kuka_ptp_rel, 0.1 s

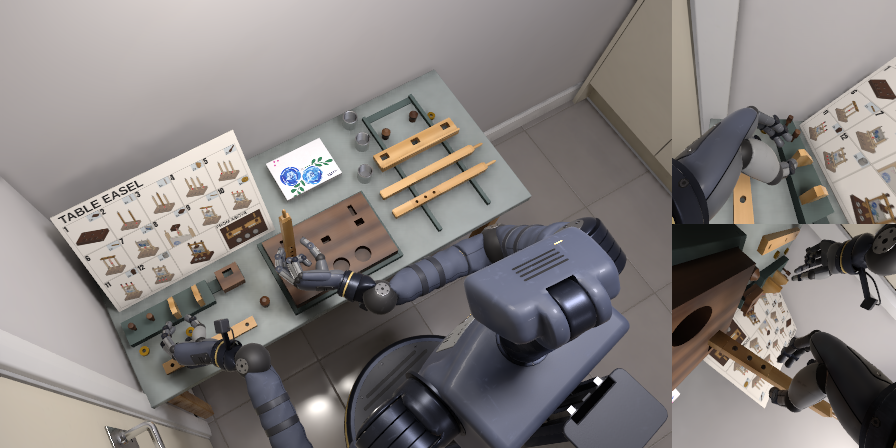R joints 23 11 -72 105 -53 -52 -16, 502 85 155, 98 -21 -2, 21 98 -4, 38, tips 15 20 124, 24 73 125, 6 73 125, -10 40 66, -21 40 59. L joints -5 28 -7 109 -23 -55 126, 557 375 85, 83 -18 -53, -21 -98 0, 26, tips 15 -27 124, 24 -67 125, 6 -67 125, -10 -40 66, -21 -39 60. Torso joints 675. Base. Camera 105 339 1405, 28 -27 -92, -67 -74 1

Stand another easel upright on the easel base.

R: PTP_REL {A1 -1.33, A2 -0.07, A3 -0.19, A4 1.02, A5 -1.08, A6 -1.15, A7 0.23}
R: GRIP(28.9)
L: GRIP(25.6)
